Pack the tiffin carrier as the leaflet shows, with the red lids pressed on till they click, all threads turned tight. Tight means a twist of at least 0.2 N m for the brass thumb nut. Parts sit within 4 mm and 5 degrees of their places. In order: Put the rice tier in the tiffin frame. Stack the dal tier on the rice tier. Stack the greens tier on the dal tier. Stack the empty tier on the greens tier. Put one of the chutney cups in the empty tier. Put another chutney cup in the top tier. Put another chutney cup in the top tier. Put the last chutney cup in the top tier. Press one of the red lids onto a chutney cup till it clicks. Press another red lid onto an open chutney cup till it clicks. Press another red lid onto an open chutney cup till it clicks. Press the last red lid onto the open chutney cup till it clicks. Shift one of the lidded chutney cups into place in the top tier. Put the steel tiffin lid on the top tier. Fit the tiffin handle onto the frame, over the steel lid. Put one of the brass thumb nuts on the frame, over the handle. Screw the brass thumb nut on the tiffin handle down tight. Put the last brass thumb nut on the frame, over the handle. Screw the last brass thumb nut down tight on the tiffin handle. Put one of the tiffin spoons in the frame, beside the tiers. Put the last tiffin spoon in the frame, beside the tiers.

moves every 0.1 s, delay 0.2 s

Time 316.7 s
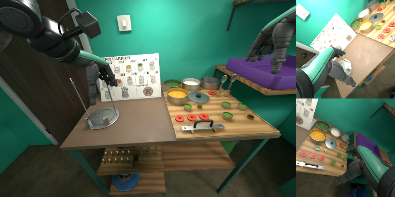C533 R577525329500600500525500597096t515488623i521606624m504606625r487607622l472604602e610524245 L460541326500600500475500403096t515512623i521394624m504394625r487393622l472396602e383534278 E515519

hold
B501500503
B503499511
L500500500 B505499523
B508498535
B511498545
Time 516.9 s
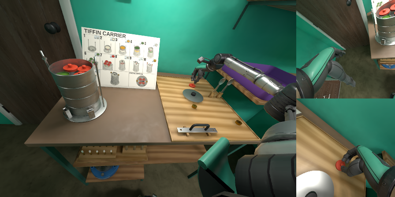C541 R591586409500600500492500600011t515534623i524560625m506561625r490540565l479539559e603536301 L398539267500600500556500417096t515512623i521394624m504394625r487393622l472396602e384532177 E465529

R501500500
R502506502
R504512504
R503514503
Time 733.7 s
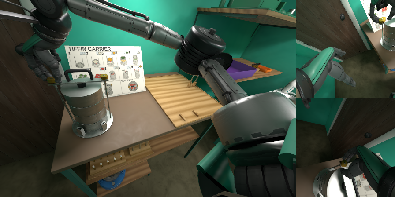C538 R426549328501600501401501515029t514525624i524569625m506569626r490539562l479539556e531521326 L395542271500600500557500418096t515512623i521394624m504394625r487393622l472396602e382544188 E465529

Rr500500502l500500502
hold
R500500500t501502500i500498500m500496499r500501502
R500500500500501500500t501504500i500495500m500494499
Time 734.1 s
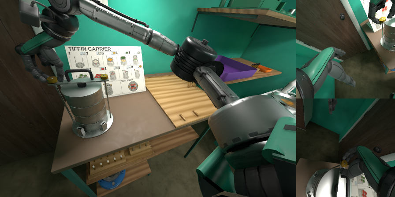C538 R426549328500600500400500495029t514525624i524569625m506569626r490539564l479538558e531523326 L395542271500600500557500418096t515512623i521394624m504394625r487393622l472396602e382544188 E465529

R500500500500503500500m500494500
R500500500500507500500t500504500i500495500m500501500
R501500500500513499500t500503500i499500500m500501500
R501500499500529499500t500501500i500501500
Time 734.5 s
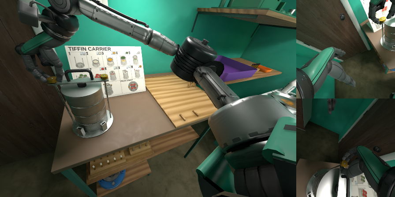C538 R426549328500600500400500497023t515528624i524565625m506566626r490540566l479539559e531523326 L395542271500600500557500418096t515512623i521394624m504394625r487393622l472396602e382544188 E465529

R500501499500545499500t501507498i499495499m500492498r500500499l500501499e500476494
R500500500501553499500t502515495i499490497m500489496r500500497l501500498
R499500500501555499500t503522492i498486496m500486495l501500497
R499500499500555500500t503524491i498485495r500500497l501500497e470477482
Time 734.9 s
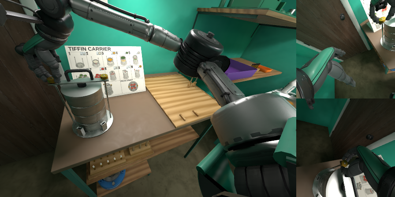C538 R426549328500600499407501537021t515530624i524566626m506566626r490540566l479539559e532517325 L395541271500600500557500418096t515512623i521394624m504394625r487393622l472396602e382544188 E465529

R499499499500555500500t503525490m499488495r500500497
R499499500501556499500l500500498
R498499500501556499500r500500497l500500498e451496471
R498499500500555499500l500500498
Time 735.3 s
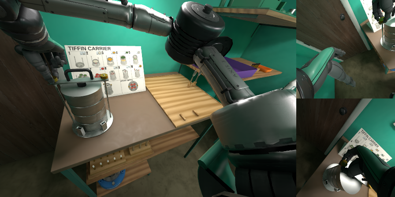C538 R425549328500600499463501593017t515531624i525564625m506563625r491540562l479539556e520508318 L395541270500600500557500418096t515512623i521394624m504394625r487393622l472396602e382544188 E465529

R499499500500551499500r500500497l500501498
R500499500500532500500e471505478
R500499500500512500500
Rt506525490r499501498l500501499
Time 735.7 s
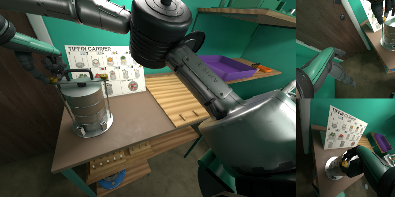C538 R425549328500600500541500591017t513531623i525563625m506563625r491540559l479539553e500509306 L395541271500600500557500418096t515512623i521394624m504394625r487393622l472396602e382544188 E465529

hold
Rt505518494i497490497m500492497l500501499
Rt505519494r500501499l500501499
R500499500500497500500t502510497i499495498m500496498
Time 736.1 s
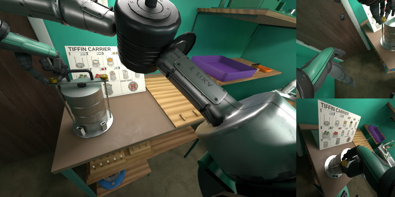C538 R425549328500600500550500586017t514531623i525563625m506563625r490541557l478541552e497509303 L395542271500600500557500418096t515512623i521394624m504394625r487393622l472396602e382545188 E465529

R500500500500492500500t499500500i501499500m500499500r500500501l500500501
R500500500499479500500t499499500i501500500m500501500r500499501l500499501
R501500500499461500500t499499500i501501500m500502500
R501500500499449501500t500499500i500502500m500502500e547492529
